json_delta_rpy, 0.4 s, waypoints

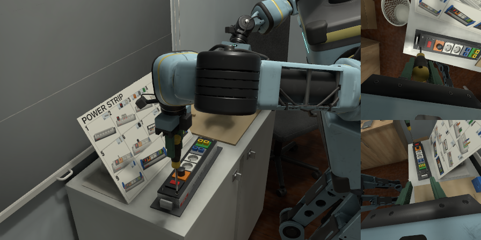R 359 -271 249, 21 76 -62, 96 -27 0, 46. L 455 186 214, 1 -1 -100, -26 -96 1, 33. Base. Camera 270 922 753, 19 -84 -51, -98 -21 -2

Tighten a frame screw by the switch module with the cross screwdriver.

{"right": {"position": {"x": 0.2, "y": 0.2, "z": 0.8}, "rotation": {"roll": -0.8, "pitch": 0.3, "yaw": -0.3}}, "left": {"position": {"x": -1.3, "y": -1.5, "z": -2.0}, "rotation": {"roll": 0.3, "pitch": 0.3, "yaw": -49.4}, "grip": 0.00}}
